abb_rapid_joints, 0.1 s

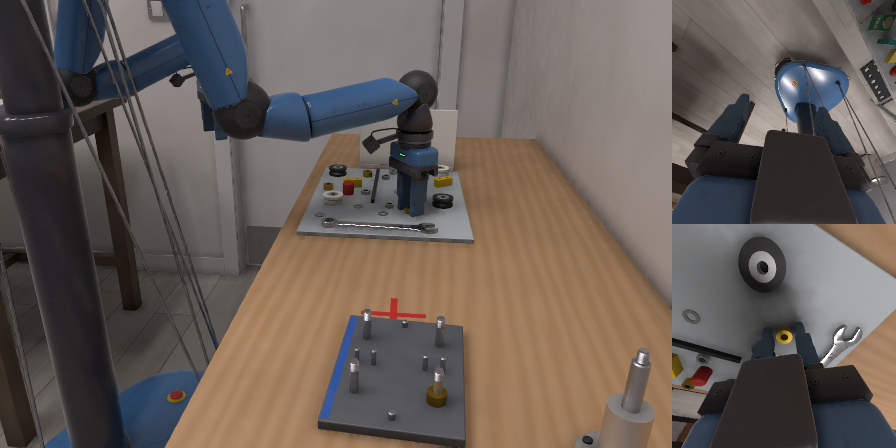R joints 9 12 87 0 -99 -9, 505 -283 23, 0 0 -100, 0 -100 0, 32. L joints 10 -24 134 0 -111 -10, 276 250 87, 0 0 -100, 0 -100 0, 94. Torso joints 777. Base. Camera -118 -1153 427, 43 82 -38, 89 -47 0
T_ROB_R: MoveAbsJ [8.9,11.9,87.0,-0.1,-99.0,-8.9], vmax, fine, tool0;
T_ROB_R: g_MoveTo 31.6;
T_ROB_L: MoveAbsJ [9.9,-23.6,134.1,0.0,-110.6,-9.9], vmax, fine, tool0;
T_ROB_L: g_MoveTo 94.0;
Set_torso [776.6];
Set_base [0.0,0.0,0.0];

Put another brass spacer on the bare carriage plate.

T_ROB_R: MoveAbsJ [8.9,11.9,87.1,-0.1,-99.1,-8.9], vmax, fine, tool0;
T_ROB_R: g_MoveTo 0.0;
